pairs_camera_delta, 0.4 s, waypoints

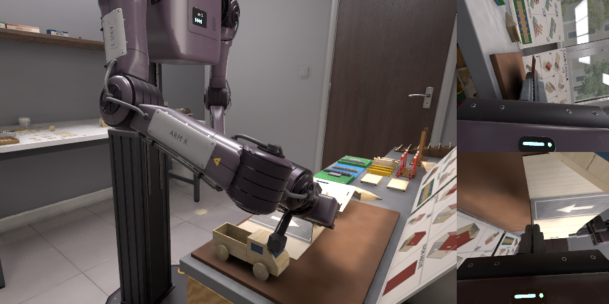R 189 144 592, 47 46 75, -79 -17 60, 1. L 221 90 871, 89 7 -44, -15 -88 -44, 1. Base. Camera 338, 3 -97 -24

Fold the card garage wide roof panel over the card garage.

R: position x=+2 y=+1 z=+4 rotation rx=-3.2 ry=-0.7 rz=+2.3 grip=-1 | L: position x=-5 y=-20 z=-13 rotation rx=+13.2 ry=+2.9 rz=-10.1 grip=-1 | base forward=+0 left=+0 turn_left=+0.0
